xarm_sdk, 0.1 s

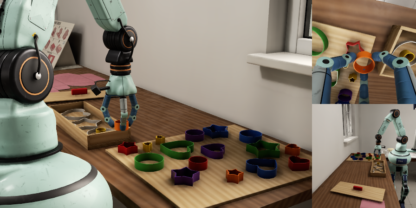R 137 -338 931, -1 1 -100, 94 -34 -1, 37, tips 0 -26 146, 23 13 147, -23 13 146. Base. Camera -955 249 1325, 81 -53 -26, -54 -84 0
arm.set_servo_cartesian([136.8, -338.0, 930.5, -179.2, -0.3, 70.3])
arm.set_gripper_position(222)
arm.move_thumb(0.0, -26.2, 146.1)
arm.move_index(23.0, 13.1, 146.7)
arm.move_middle(-23.4, 13.4, 146.3)
base.move(0.0, 0.0, 0.0)

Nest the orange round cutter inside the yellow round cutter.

arm.set_servo_cartesian([199.5, -336.2, 929.9, -179.9, -0.6, 70.3])
arm.set_gripper_position(132)
arm.move_thumb(0.0, -20.9, 144.2)
arm.move_index(16.0, 9.0, 144.3)
arm.move_middle(-16.3, 9.8, 143.6)
base.move(-0.1, 0.0, 0.0)
